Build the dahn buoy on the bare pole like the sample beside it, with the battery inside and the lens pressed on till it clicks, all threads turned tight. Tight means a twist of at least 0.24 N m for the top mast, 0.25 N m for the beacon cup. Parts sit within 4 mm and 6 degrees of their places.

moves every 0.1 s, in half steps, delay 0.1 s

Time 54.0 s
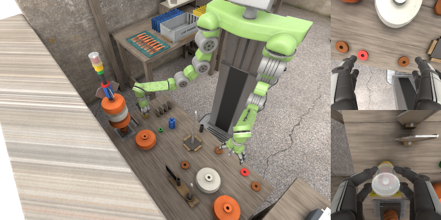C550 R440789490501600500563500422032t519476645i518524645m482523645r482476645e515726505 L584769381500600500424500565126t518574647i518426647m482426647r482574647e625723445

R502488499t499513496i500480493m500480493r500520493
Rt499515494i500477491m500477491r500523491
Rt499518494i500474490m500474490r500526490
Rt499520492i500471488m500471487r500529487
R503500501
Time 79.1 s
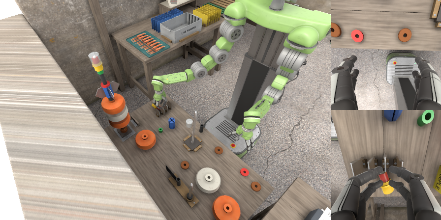C550 R473784498500600500422500437012t518486646i518514646m482514646r482486646e546719522 L603769403500600500437500578126t518574647i518426647m482426647r482574647e654723458

hold
hold
hold
R504512499t500505500i500495500m500495500r500504500
R506526498
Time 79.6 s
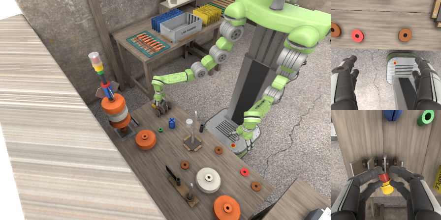C550 R473786498500600500422500437014t518485647i518515647m482515647r482485646e547720522 L603769403500600500437500578126t518574647i518426647m482426647r482574647e654723458

R506526498t500505500i500495500m500495500r500505500
R502518499t500505500i500495500m500495500r500505500
R503510501t500505500i500495500m500495500r500505500
Rt500505500i500495500m500495500r500505500
R503498501t500501500i500499500m500496500r500505500
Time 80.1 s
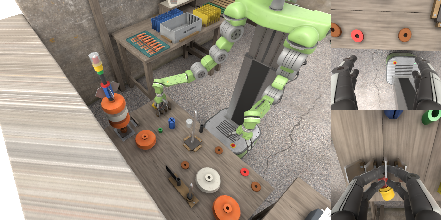C550 R474790497500600500422500437000t518493647i518509647m482507647r482492647e547721521 L603769403500600500437500578126t518574647i518426647m482426647r482574647e654723458

Rt500503498i500495497m500496498r500503498
R500494500t500508496i500488494m500490495r500509495
R500472500t500512494i500483492m500485492r500514492
R503448497500492500500t500512494i500483492m500485492r500515492
R511436483500464500500
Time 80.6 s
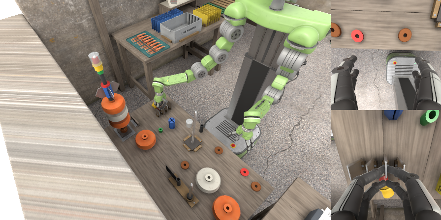C550 R474785497500600500424500435000t518494646i518508646m482505646r482494645e547720522 L602769403500600500437500578126t518574647i518426647m482426647r482574647e654723458

R519436470500432500500r500514493
R525438457500412500500
R527442452500406500500
R529448451502402499500
R529452451501400497500
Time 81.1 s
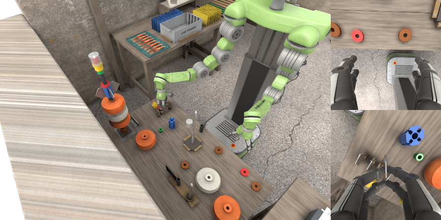C550 R480769486499600500491500400000t518494646i518508646m482505646r482494645e550716517 L603769403500600500437500578126t518574647i518426647m482426647r482574647e654723458

R529456451501400497500
R529456451500400500500
R531462450500400500500
R533466450499400498500
R534470447499400498500
